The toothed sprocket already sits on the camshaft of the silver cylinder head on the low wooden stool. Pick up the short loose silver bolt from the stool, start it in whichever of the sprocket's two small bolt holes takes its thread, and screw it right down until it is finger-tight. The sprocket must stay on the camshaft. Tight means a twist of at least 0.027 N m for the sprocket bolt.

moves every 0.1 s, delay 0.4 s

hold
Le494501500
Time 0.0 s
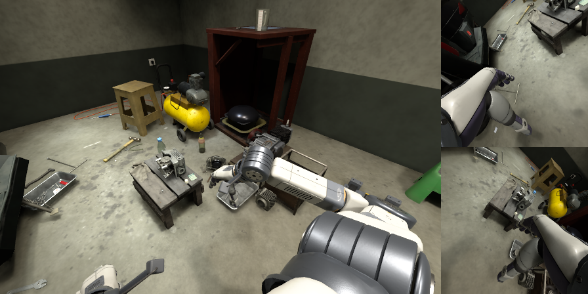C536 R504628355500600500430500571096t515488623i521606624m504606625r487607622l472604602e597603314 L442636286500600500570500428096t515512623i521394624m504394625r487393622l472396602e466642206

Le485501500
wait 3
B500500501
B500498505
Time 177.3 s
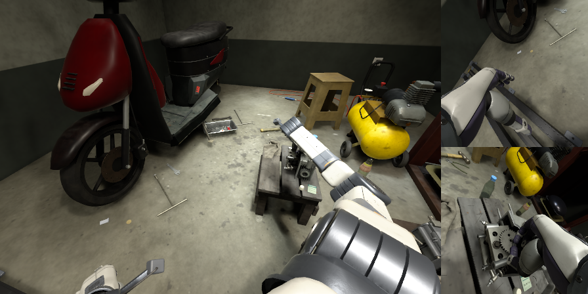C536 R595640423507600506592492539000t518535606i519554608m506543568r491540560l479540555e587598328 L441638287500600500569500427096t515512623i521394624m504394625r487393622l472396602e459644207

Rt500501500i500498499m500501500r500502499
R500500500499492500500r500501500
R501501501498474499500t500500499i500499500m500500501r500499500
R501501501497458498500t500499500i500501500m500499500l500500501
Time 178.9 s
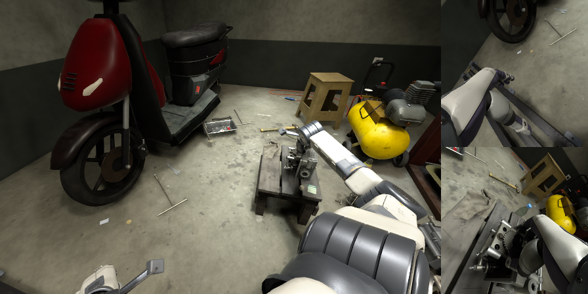C536 R595640424508600505537493593005t518531606i519558607m506544564r490541557l478541552e599596317 L441638287500600500569500427096t515512623i521394624m504394625r487393622l472396602e459644207

R500501500i501495499
Rt500502499i500499499
Rt500504499i500498498m500500499r500500499l500500499
Rt500507498i500496497m500500497r500500497l500500497
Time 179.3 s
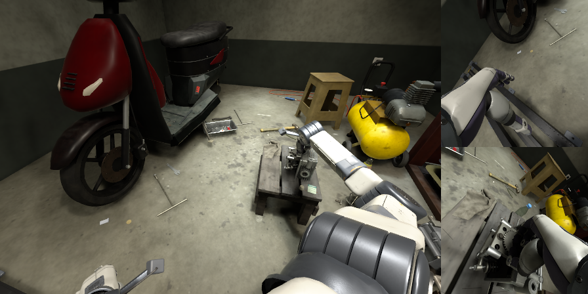C536 R595640424507600505537492592002t518533607i519557608m506543574r490540566l479539559e599596317 L441638287500600500569500427096t515512623i521394624m504394625r487393622l472396602e459644207

Rt500504498l501500497
R500500499501514501500t500502499i500498499m500500497r500500497e497499505
R500501499502534502500t500501499m500500497r500500497l501501498
R500501499503548502500m500500497l500500498
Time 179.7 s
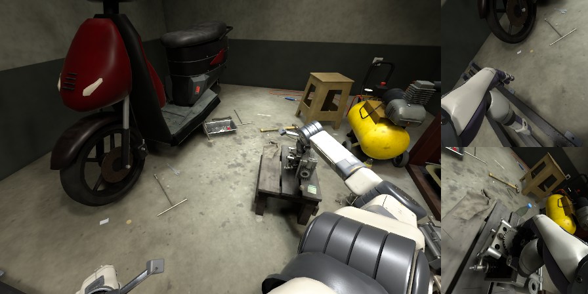C536 R595640423507600505537493592000t518534606i519554608m506543573r490540565l479539559e599596317 L441638287500600500569500427096t515512623i521394624m504394625r487393622l472396602e459644207

R500501498504553502500i501497498m500500497r500501498l500500498
R500500498504552502500t501502499i501496498m500500497r500501498l500500498
R499500499503552503500t501503499m500500497r500501497l500501498
R498500499502540502500t500504498i500495498m500500497l500501498
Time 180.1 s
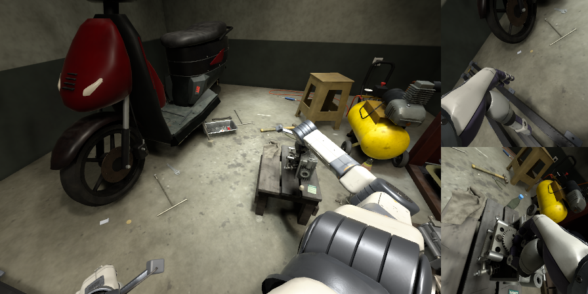C536 R595640423507600505563492577000t517534606i519555608m506544569r490540561l479540556e597596319 L441638287500600500569500427096t515512623i521394624m504394625r487393622l472396602e459644207

R498500500501520500500i501495497r500501498l500501498
Rt500504498m500501498
R500500500500500500500t500505498i501493496r499501499l500501499
Rt500503499i500495498r499501499
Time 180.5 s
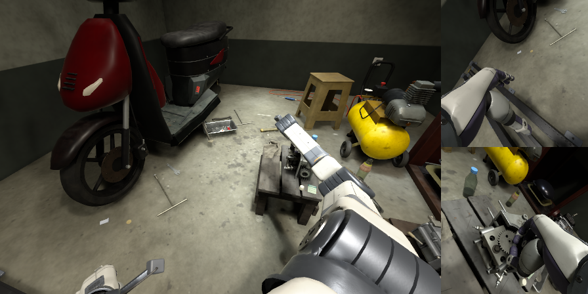C536 R595640423507600505598493516000t518534606i519554608m506544566r490541559l479540553e583598332 L441638287500600500569500427096t515512623i521394624m504394625r487393622l472396602e459643207

Rt500502500i500497499m500500501
R500500500500495500500t500501500i500498499r500500501l500500501
R501501500498478499500i500499499m500500501r500500501
R501501501497460498500t500499499i500501499m500500499l500499500
